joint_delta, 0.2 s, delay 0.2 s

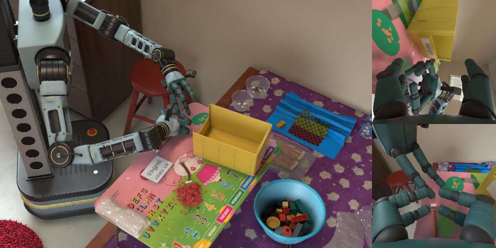R joints -8 46 20 104 102 -66 32, 497 -323 761, 58 71 -40, 77 -64 0, 13, tips 19 -14 109, 19 14 109, -19 14 109, -19 -14 109. L joints 59 -17 -59 55 -104 32 -35, 517 -325 825, 21 -94 -27, 6 -27 96, 112, tips 19 66 131, 19 -66 131, -19 -66 131, -19 66 131. Torso joints 483. Camera 274 -1676 2259, 12 66 -75, 98 -18 0

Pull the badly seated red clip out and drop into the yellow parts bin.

R503499495494501499495500t500500500i500500500m500500500r500500500 L495497485504470483532500i500500500m500500500
